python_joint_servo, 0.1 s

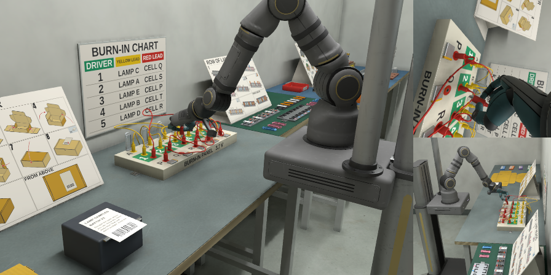R joints -43 31 -17 126 54 -35 -78, 506 90 112, 40 -63 -67, 85 53 1, 2, tips 15 28 90, 15 47 91, 6 37 53. Torso joints 582. Base. Camera -213 1069 499, 51 -80 -32, -84 -54 2
arm.servo_j([-0.743, 0.537, -0.290, 2.194, 0.948, -0.616, -1.360])
arm.gripper.move(0.002)
arm.move_thumb(0.015, 0.028, 0.090)
arm.move_index(0.015, 0.047, 0.091)
arm.move_middle(0.006, 0.037, 0.053)
torso.move(0.582)
base.move(0.000, 0.000, 0.000)

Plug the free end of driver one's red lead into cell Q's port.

arm.servo_j([-0.778, 0.712, -0.271, 2.133, 1.007, -0.761, -1.322])
arm.gripper.move(0.000)
arm.move_thumb(0.017, 0.040, 0.083)
arm.move_index(0.018, 0.036, 0.084)
arm.move_middle(0.006, 0.038, 0.053)
